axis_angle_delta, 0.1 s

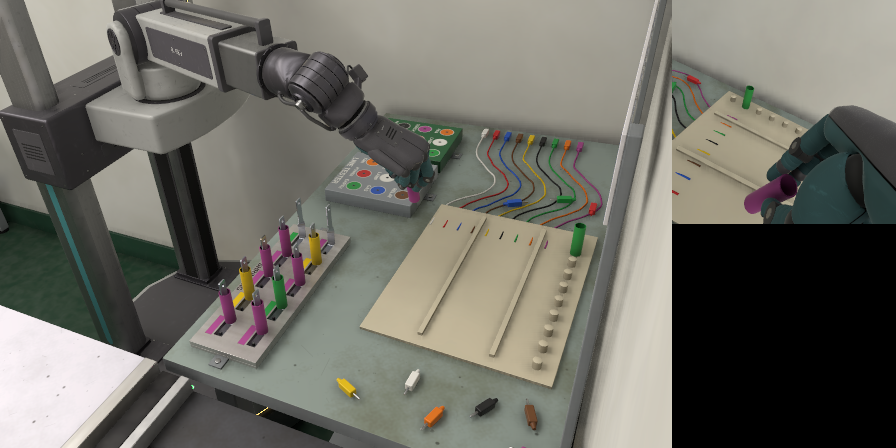R 687 -163 978, 0 32 -95, 100 0 0, 12, tips 15 33 122, 24 60 122, 7 59 123, -8 28 64, -17 31 57. Base. Camera 1012 -984 1517, -41 71 -57, 89 45 -7

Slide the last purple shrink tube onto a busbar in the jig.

position: -3.2 -2.4 0.0; rotation: 0.97 0.17 0.17 2.9; gripper: 0.0; thumb: 0.0 1.0 -0.4; index: -0.1 -0.4 -0.1; middle: 0.0 -0.6 -0.3; ring: 0.0 0.0 -0.1; little: 0.1 0.0 0.1
base: 0.0 0.0 0.0
